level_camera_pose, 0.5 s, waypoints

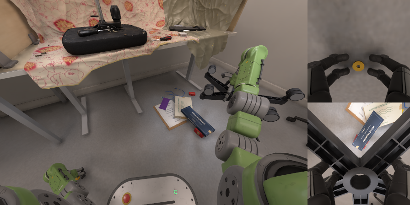R 491 451 518, 0 100 0, 43 0 90, 118, tips 17 -64 145, 18 70 144, -18 46 146, -18 -40 146. L -572 958 126, 0 100 0, -69 0 -73, 42, tips 18 29 131, 18 -29 131, -18 -29 130, -18 29 131. Base. Camera 968, 0 71 70, 100 0 0
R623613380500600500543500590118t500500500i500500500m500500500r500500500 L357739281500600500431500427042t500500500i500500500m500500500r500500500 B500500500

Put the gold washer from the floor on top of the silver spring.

R623612380501600500543500590103t502555495i492428494m496425460r497569462 L357743281500600500431500427042i500501500r500499500
